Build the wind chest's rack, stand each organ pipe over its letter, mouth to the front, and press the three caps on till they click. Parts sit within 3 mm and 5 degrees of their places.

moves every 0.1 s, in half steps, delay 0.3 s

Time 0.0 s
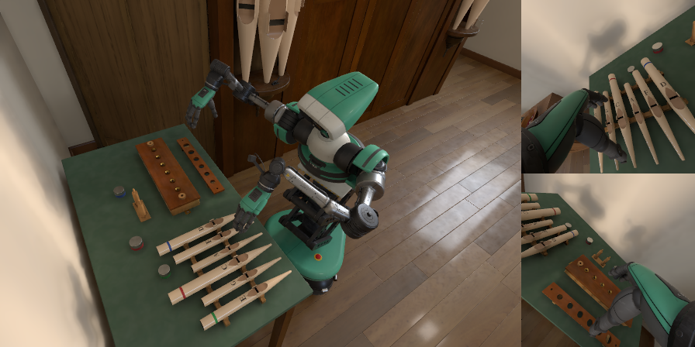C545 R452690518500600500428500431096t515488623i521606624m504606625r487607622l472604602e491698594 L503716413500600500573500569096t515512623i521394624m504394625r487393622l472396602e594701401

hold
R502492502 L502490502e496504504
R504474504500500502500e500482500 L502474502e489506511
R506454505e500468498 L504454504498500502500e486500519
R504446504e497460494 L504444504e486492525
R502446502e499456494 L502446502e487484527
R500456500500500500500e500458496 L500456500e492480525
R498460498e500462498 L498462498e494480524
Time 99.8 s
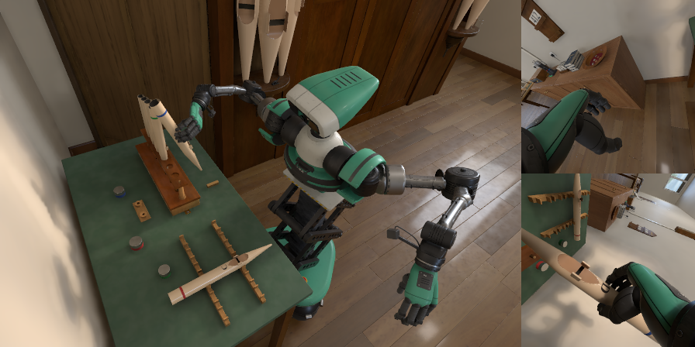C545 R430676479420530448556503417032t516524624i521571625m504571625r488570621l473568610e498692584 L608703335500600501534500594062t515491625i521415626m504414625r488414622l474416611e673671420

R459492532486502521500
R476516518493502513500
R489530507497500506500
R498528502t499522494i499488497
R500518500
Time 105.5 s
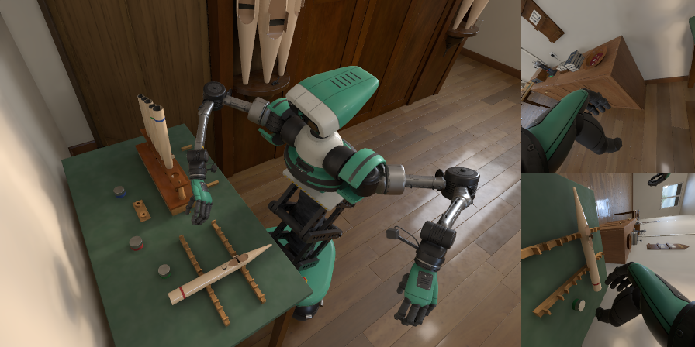C545 R453727416456576453572499431049t515515624i521578625m504578625r487579621l473581610e461674540 L608703335500600500534500594062t515491625i521415626m504414625r488414622l474416611e673671420

R555524409536516463500
R550524418531514467500
R540534435525510472500
R529546450518508478500
R517550471511506487500
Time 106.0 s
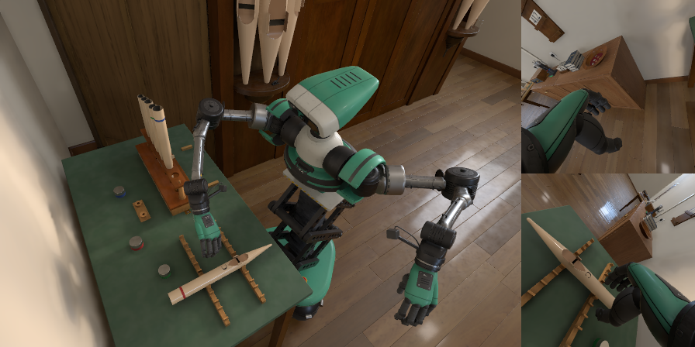C545 R470736392484598488561500421049t515515624i521578625m504578625r487579621l473581610e461670500 L608703335500600500534500594062t515491625i521415626m504414625r488414622l474416611e673671420

R509546487505504494500
R502536496
R500524498500500500500
R500512500
hold
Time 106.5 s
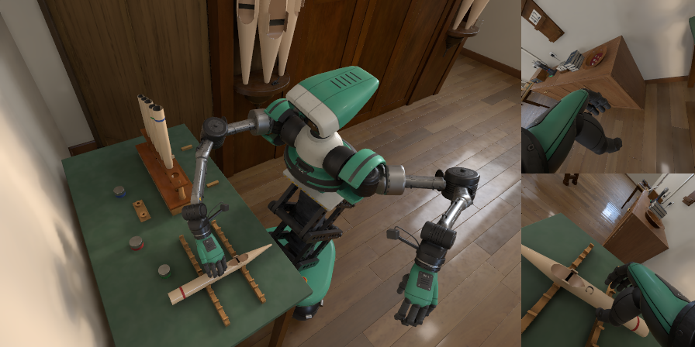C545 R476747383498600502557502418049t515515624i521578625m504578625r487579621l473581610e466679482 L608703335500600500534500594062t515491625i521415626m504414625r488414622l474416611e673671420

hold
hold
R503518494498498500500
R505536488
R505546490498498500500
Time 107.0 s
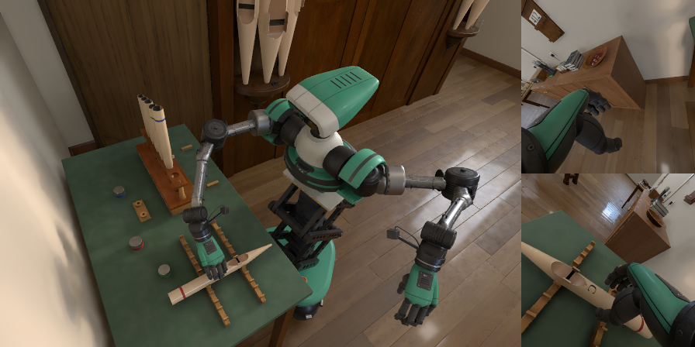C545 R476750383498600502557502418049t515515624i521578625m504578625r487579621l473581610e467681481 L608703335500600501534500594062t515491625i521415626m504414625r488414622l474416611e673671420

R500542496
R500532500
R500522500
R500510500
hold
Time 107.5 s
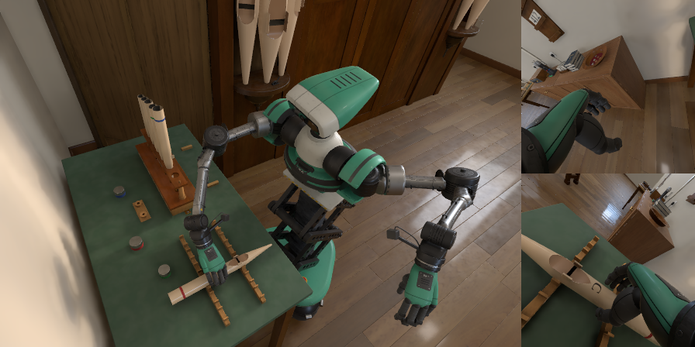C545 R477759381498600500558501419049t515515624i521578625m504578625r487579621l473581610e468687479 L608703335500600501534500594062t515491625i521415626m504414625r488414622l474416611e673671420

hold
Rt500504500i500498500m500497500r500497500
Rt500506500i500495500m500495500r500495500l500494499
Rm500495500l500491499
Rt500505500i500495500m500495500r500495500l500497500
Rt500499500i500496500m500496500r500496500l500497500
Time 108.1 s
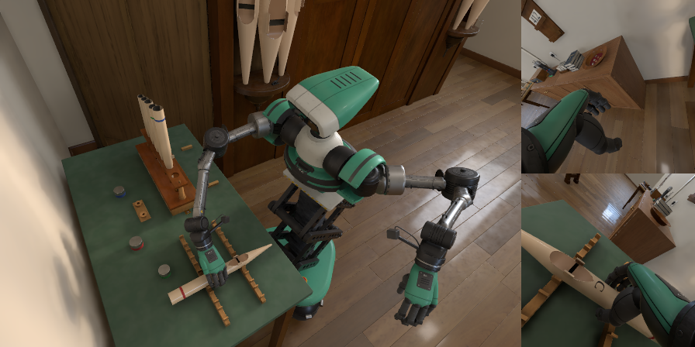C545 R476761381498600500558501419048t515515624i521578625m504578625r488578621l473581610e468688479 L608703335500600501534500594062t515491625i521415626m504414625r488414622l474416611e673671420

Rt500507499i500497500m500498499r500495500l500497500
Rt501523494i500490498m500495498
Rt503537488i500484496m500492497r500496499
R500496500i500483495m500491497r500495499
R500476500i500482495m500489497l500497500
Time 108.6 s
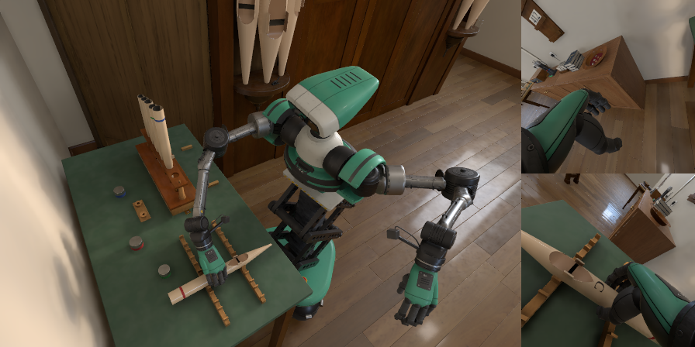C545 R477761381498600500558501419039t515518625i521573625m504572626r487571622l473573609e468688479 L608703335500600501534500594062t515491625i521415626m504414625r488414622l474416611e673671420

R500450500t503531490i499483496m500490497
R500424500t502528492i499485497m500491498r501495499
R500410504498500502500t501524493i500487497m500492498r501496499
R498406522493496507500t499521494i500488497m500493498
R496408546489492513500t499518496i500490498m500494498r500497499
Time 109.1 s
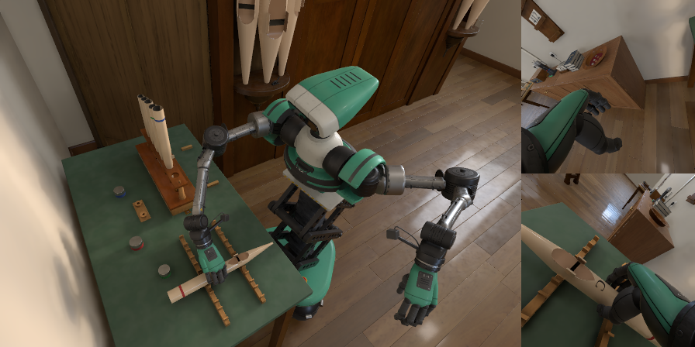C545 R476757381498600500558501419035t516522624i521572625m504572625r487571622l472569609e468686479 L608703335500600501534500594062t515491625i521415626m504414625r488414622l474416611e673671420

R493408574480488522500t498516496i500491498
R493408596473484528500r500498499
R492408608469480531500t498516497m500495499
R492408610469480531500t499518496
R488410609471482533500t500521495i500490498m500494498e506480649
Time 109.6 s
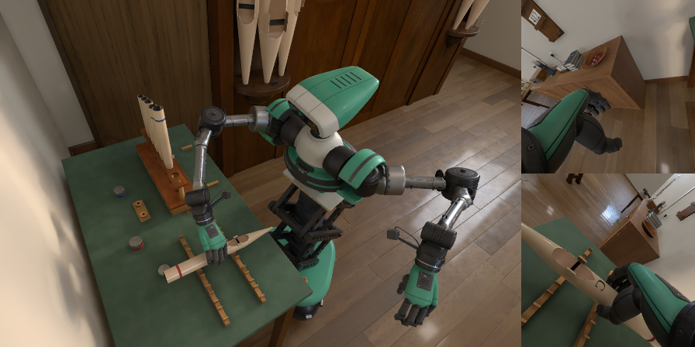C545 R475734389489599491562500421036t516521624i521573625m504572625r487571622l472568609e463671493 L608703335500600501534499594062t515491625i521415626m504414625r488414622l474416611e673671420

R482412607471484533500e518498650
R474414604471488533500
R466416603471492533500t500520495
R456418602471496533500
R449422600473500536500
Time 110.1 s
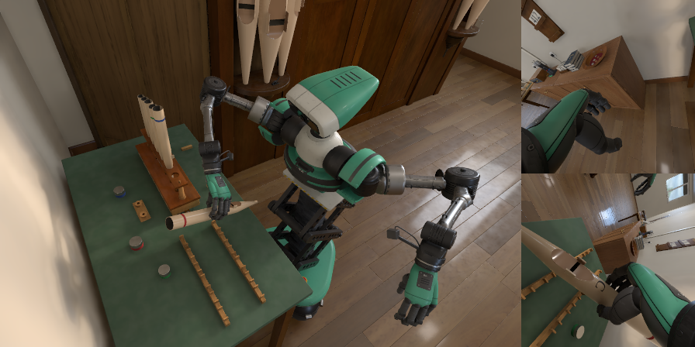C545 R471710416464585461574500432036t515521624i521572625m504572625r487571621l472568609e462663533 L608703335499600501534500594062t515491625i521415626m504414625r488414622l474416611e673671420

R439426595473504536500
R431428590473508534500t500521495i500489498
R424432587471514531500m501493498
R418434585471516531500
R416438581473518532500e549562535
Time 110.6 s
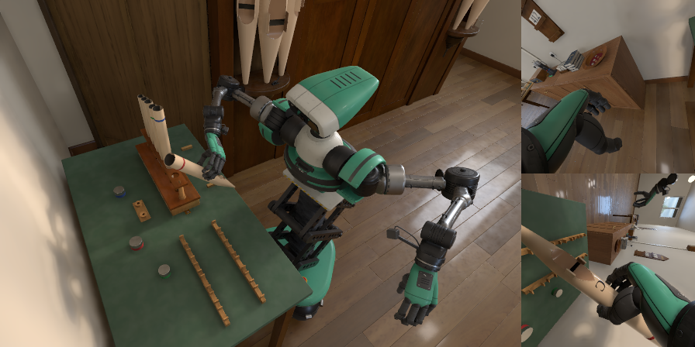C545 R459688442443557441574506434036t515521624i521572625m504572625r487571621l472568609e474679565 L608703335500600501534500594062t515491625i521415626m504414625r488414622l474416611e673671420

R417440575473518530500e540556524
R425446567475516528500e531546513
R434454562478514524500
R445468553482512520500
R454486542484510517500
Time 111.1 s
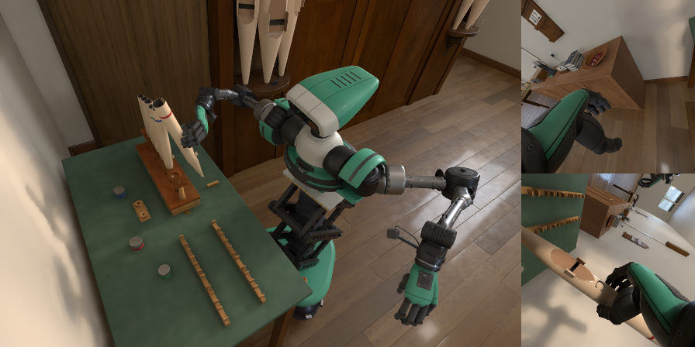C545 R438670464423522440563506422036t516521624i521572625m505572625r488571621l472568609e488696577 L608703335500600501534500594062t515491625i521415626m504414625r488414622l474416611e673671420

R471510527489508511500
R485528515t499520495i499490498m500494498r500498500
R496532504
R500524500e510518501
Re504510500
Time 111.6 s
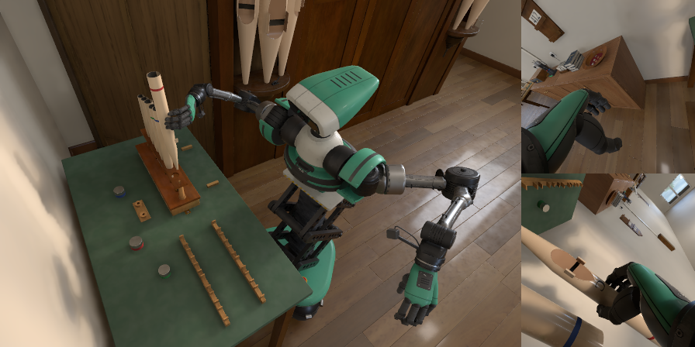C545 R424663477416500446554503416036t516521624i521572625m505572625r488571621l472568609e494704580 L608703335500600501534500594062t515491625i521415626m504414625r488414622l474416611e673670420

R502502500
R500500500500500500500
hold
hold
R499514506500498504500
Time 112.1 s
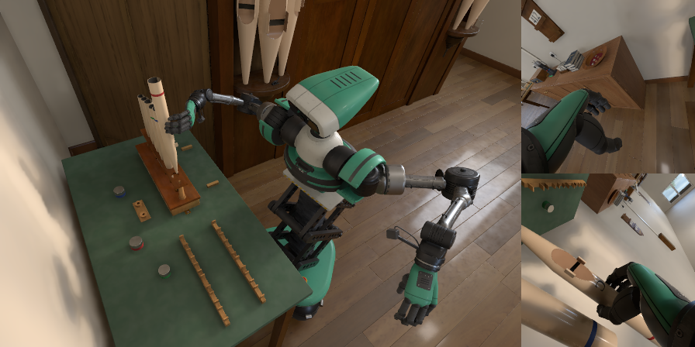C545 R424669477415499447553503415036t516521624i521572625m505572625r487571622l472568609e497707580 L608703335500600501534500594062t515491625i521415626m504414625r488414622l474416611e673671419

R497532510501498508500
R497550508501498508500
R500560504e526534498
R502568502e528536497
R502570500e530520503
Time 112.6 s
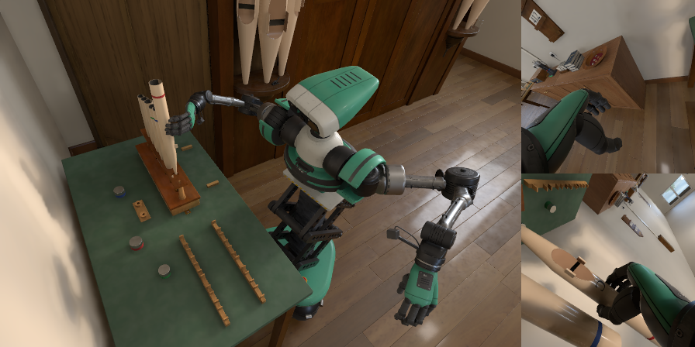C545 R423672479416497446554505416036t516521624i521572625m504572625r487572622l472568609e499709580 L608703335500600501534500594062t515491625i521415626m504414625r488414622l474416611e673671420

R502562500e526512504
R502550500e518514500
R500536500500498500500e512516497
R500528500
R500522500
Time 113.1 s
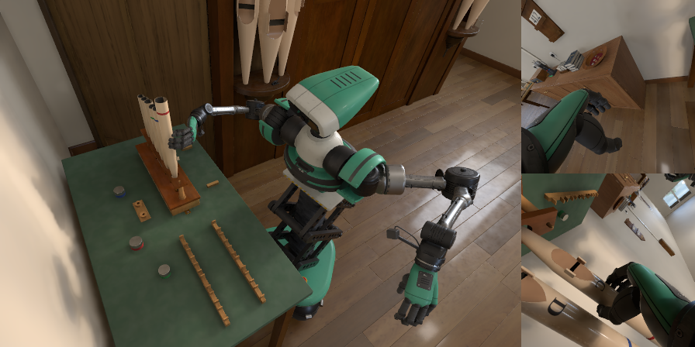C545 R423689479416495446554506416036t516521624i521572625m505572625r487572622l472568609e506716581 L608703335500600500534500594062t515491625i521415626m504414625r488414622l474416611e673671420

R500518500
R500508500t498521495i500489498m500493498r500497499
hold
hold
R502500500t499511498i500494499m500497499r500499500
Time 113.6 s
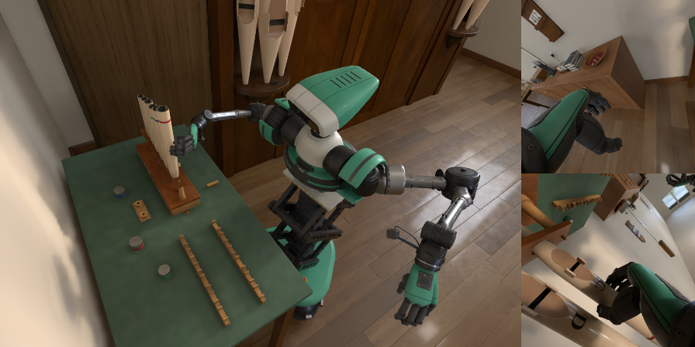C545 R423697479416495445554506416036t516521624i521572625m505572625r487572622l472568609e509719580 L608703335500600501534500594062t515491625i521415626m504414625r488414622l474416611e673670420

Rt501500500i499500500m501500500r500500501
Rt500499500i500501500m500501500r500501500l500501500
R500498500t500499500i500502500m500502500r500502500l500502500
Rt499499500i500502500m500502500r500503500l500503500
Rt499498500i500503500m500503500r500503500l500504500
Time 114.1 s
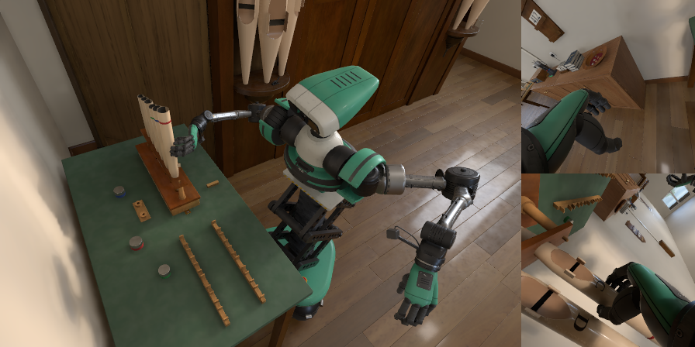C545 R423698479416495445554507416037t516520624i521573625m505573625r487572622l472568609e509719580 L608703335500600501534500594062t515491625i521415626m504414625r488414622l474416611e673671420

Rt499495500i500504500m500505500r500506500l500510500
hold
Rt500498500l500507500
Rm499501500l500503500
R509496507 L509502509500496500500
R528492519 L528508525500488500500
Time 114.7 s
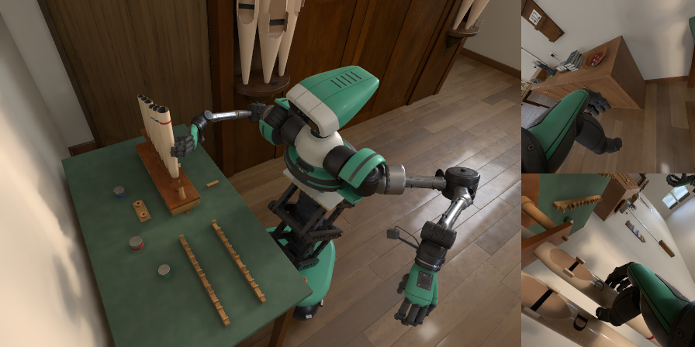C545 R423698479416495445554507416048t515515625i521578625m505578626r487578622l472578609e509719580 L608703335500600501534500594062t515491625i521415626m504414625r488414622l474416611e673670420

R547482535500500498500e553510509 L549512535500480500500e511514557
R558472548503500494500e563508510 L565514540500476500500e512538561
R547458557509500485500e547486516 L565516532500476500500e511552553
R526442563519500474500e510454525 L558516522502478500500e506550539
R508430567525500464500e475436526 L545512512502484500500e504540524
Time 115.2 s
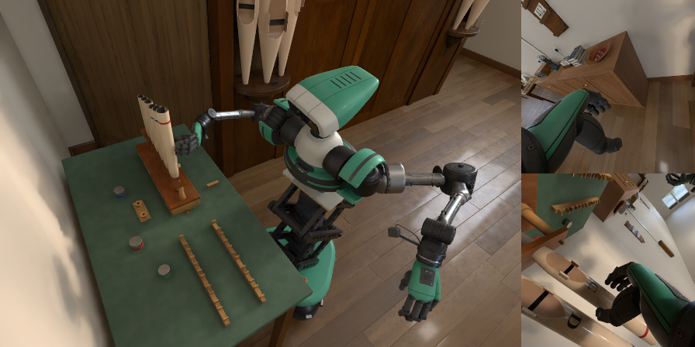C545 R428696483416496445554506416049t515515625i521578625m504579626r487579622l472581609e515720581 L613704339500600500526500597062t515491625i521415626m504414625r488414622l474416611e674671427

R502426566528502460500e456434518 L529508507502488498500e503532514
R502428562524502462500e449438511 L518504504e502516504
R503436555521502466500e447448503 L508502501
R502444546519502472500e452452500
R500454538514500477500
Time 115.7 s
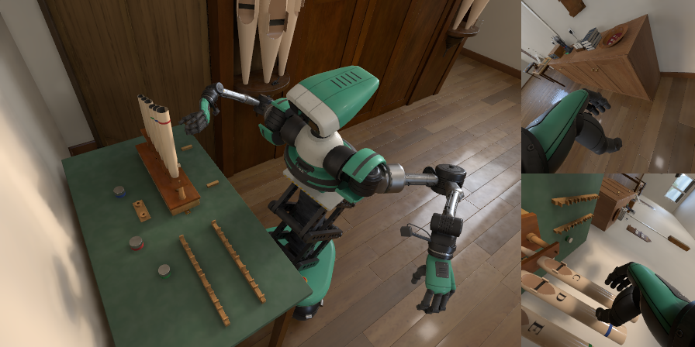C545 R436682499419524447556507417049t515515625i521579625m504579626r487579622l472581609e516710586 L627708344499600500509500600062t515491625i521415626m504414625r488414622l474416611e676683436

R499466528512500483500
R498476520507500487500
R499486512505502492500
hold
hold
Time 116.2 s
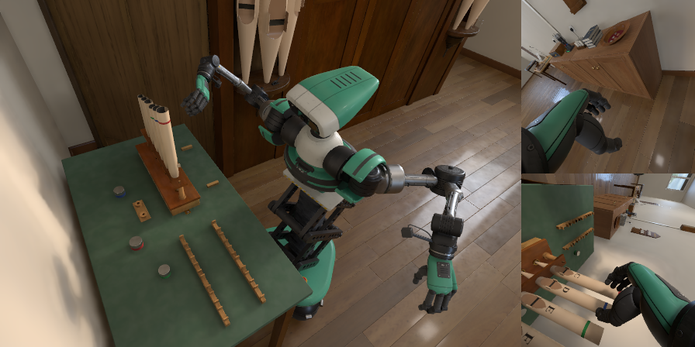C545 R437670511428550452557505418049t515515625i521579625m504579626r487579622l472581609e505699586 L628708344500600501508499600062t515491625i521415626m504414625r488414622l474416611e676684436

R500498500
hold
hold
hold
L502500498
hold
